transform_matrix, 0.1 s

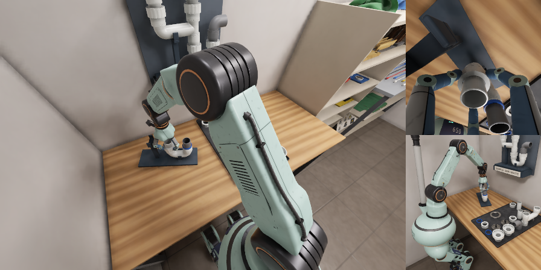R 485 134 121, -1 0 -100, 4 -100 0, 51, tips 0 -32 145, 29 17 146, -30 17 146. Base. Camera 41 175 708, 56 -30 -77, -47 -88 0
matrix: 0.999 0.042 -0.006 0.485 0.042 -0.999 -0.001 0.134 -0.006 0.000 -1.000 0.121; gripper: 0.051; thumb: 0.000 -0.032 0.145; index: 0.029 0.017 0.146; middle: -0.030 0.017 0.146
base: 0.000 0.000 0.000

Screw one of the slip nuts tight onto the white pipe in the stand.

matrix: 0.887 -0.461 -0.005 0.486 -0.461 -0.887 0.003 0.133 -0.005 0.000 -1.000 0.120; gripper: 0.036; thumb: 0.000 0.001 0.129; index: -0.014 -0.004 0.118; middle: 0.013 -0.005 0.118
